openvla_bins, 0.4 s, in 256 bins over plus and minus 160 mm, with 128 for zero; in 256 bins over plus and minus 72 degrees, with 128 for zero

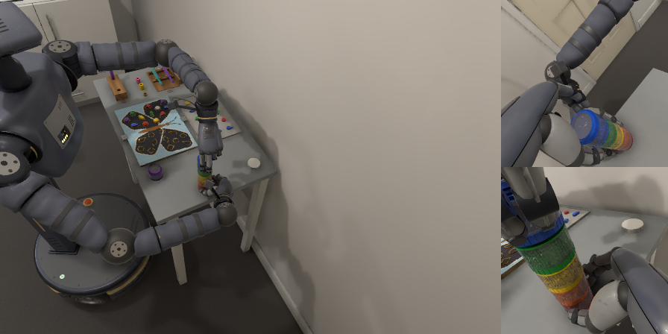R -154 68 1186, -69 -1 72, 58 -60 54, 40, tips 15 17 124, 24 73 125, 6 71 125, -10 43 56, -22 42 51. L -151 -22 1073, -11 59 80, -18 -80 57, 62, tips 15 -7 124, 24 -84 126, 6 -84 125, -10 -42 58, -22 -41 53. Base. Camera 1021, 11 -60 -79

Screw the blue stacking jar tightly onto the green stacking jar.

126 129 127 125 146 153 67 128 128 128 128 128 128 128 128 128 128 128 128 128 128 128 128 127 129 136 87 74 161 128 127 128 128 128 128 128 128 128 128 130 129 128 128 130 128 128 128
